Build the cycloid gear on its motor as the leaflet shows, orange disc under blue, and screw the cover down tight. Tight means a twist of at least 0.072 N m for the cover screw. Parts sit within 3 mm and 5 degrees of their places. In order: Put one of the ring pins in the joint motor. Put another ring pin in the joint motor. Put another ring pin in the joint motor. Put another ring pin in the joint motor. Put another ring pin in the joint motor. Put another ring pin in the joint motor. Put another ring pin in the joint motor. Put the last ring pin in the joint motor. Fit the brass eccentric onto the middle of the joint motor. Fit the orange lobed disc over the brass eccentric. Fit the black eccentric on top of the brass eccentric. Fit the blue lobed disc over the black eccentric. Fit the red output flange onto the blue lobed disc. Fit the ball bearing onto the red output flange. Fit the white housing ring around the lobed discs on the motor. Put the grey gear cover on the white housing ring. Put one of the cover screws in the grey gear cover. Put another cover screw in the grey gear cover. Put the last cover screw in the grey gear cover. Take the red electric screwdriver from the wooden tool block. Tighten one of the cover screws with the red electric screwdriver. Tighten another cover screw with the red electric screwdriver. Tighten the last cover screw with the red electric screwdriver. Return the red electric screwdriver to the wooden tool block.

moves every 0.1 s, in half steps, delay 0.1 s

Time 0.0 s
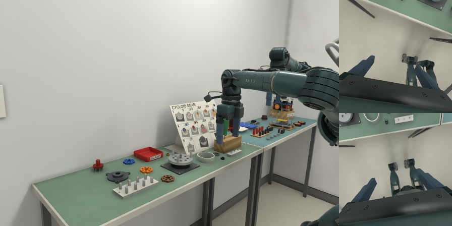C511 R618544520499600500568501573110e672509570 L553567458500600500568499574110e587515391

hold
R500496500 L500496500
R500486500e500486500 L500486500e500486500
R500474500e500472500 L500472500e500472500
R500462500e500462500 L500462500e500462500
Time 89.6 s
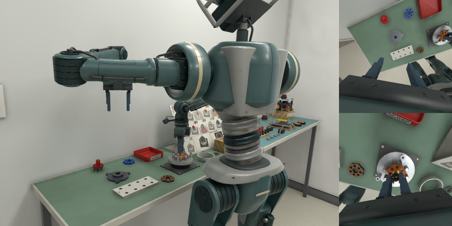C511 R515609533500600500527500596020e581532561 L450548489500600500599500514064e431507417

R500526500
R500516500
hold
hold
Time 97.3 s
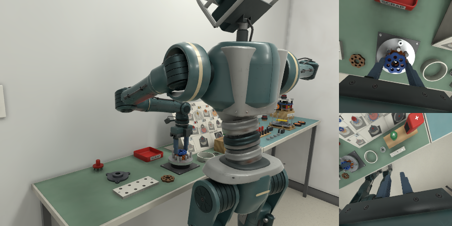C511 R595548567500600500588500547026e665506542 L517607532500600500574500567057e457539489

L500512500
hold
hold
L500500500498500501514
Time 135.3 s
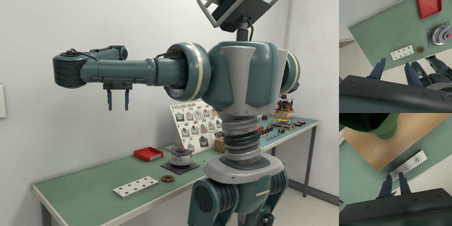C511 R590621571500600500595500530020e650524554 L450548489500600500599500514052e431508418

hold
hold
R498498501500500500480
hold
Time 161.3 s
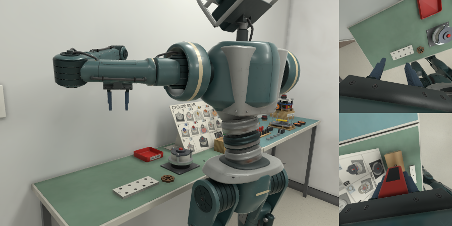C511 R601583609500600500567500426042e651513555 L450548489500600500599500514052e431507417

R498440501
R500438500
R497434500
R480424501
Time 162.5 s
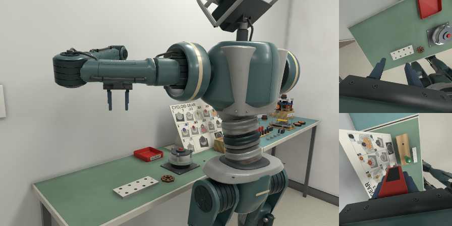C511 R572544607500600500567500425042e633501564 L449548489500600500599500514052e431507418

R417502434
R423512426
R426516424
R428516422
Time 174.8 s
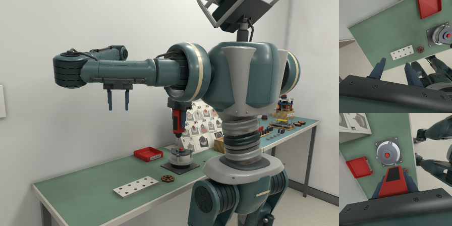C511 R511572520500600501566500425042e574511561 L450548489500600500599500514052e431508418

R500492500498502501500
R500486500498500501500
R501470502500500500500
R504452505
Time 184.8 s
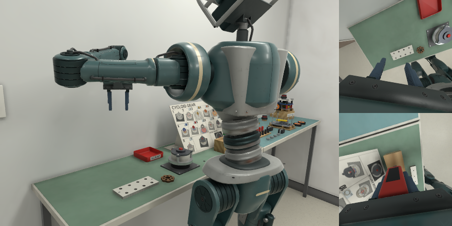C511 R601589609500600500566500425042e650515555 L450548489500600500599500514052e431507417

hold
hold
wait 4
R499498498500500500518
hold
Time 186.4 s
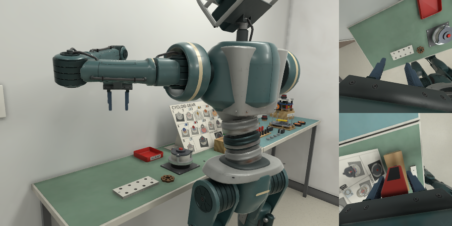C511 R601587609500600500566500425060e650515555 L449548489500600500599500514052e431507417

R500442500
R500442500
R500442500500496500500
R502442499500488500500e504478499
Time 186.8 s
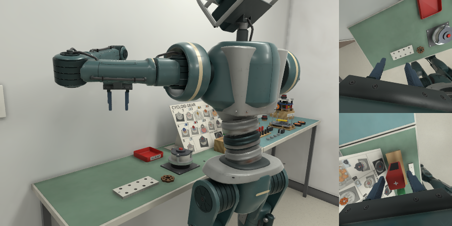C511 R601575609500600500566500425060e652511554 L449548489500600500599500514052e431507417

R498446486500472500500
R494456460500452500500
R492464438500440500500
R490468427500436500500
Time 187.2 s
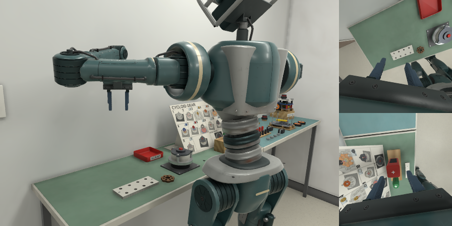C511 R600563605500600500580500440060e654508552 L449548489500600500599500514052e431507417

R489470423497434500500
R490470421497434500500
R490468421500432500500
R490470421500434500500
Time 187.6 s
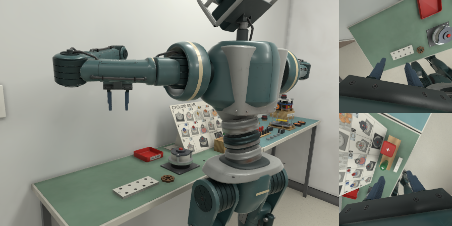C511 R598556589500600500599500485060e661507547 L449548489500600500599500514052e431507417

R488470425497436500500
R489472430497440500500
R491478444499452498500
R496486461500468500500
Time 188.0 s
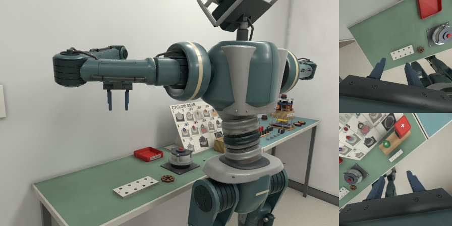C511 R595549571500600500593500537060e665506543 L449548489500600500599500514052e431507417

R497492479498482501500
hold
hold
hold
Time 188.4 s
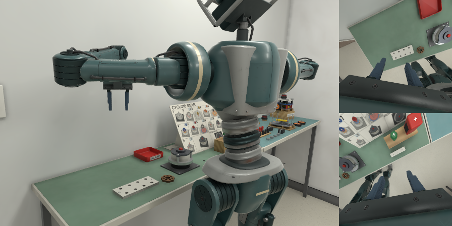C511 R595548567500600500588500547060e665506542 L450548489500600500599500514052e431507417

hold
hold
R500502500
hold
hold
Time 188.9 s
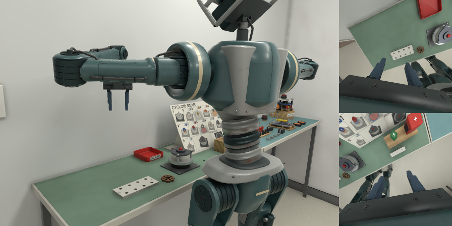C511 R595548567500600500588500547060e665506542 L449548489500600500599500514052e431507417

hold
hold
hold
hold
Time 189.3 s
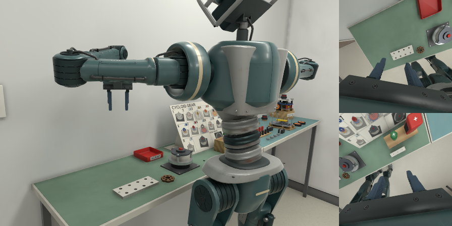C511 R595548567500600500588500547060e665506542 L449548489500600500599500514052e431507417

hold
hold
hold
hold
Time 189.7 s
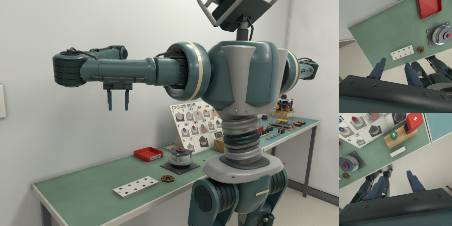C511 R595548567500600500588500547060e665506542 L449548489500600500599500514052e431507417

done
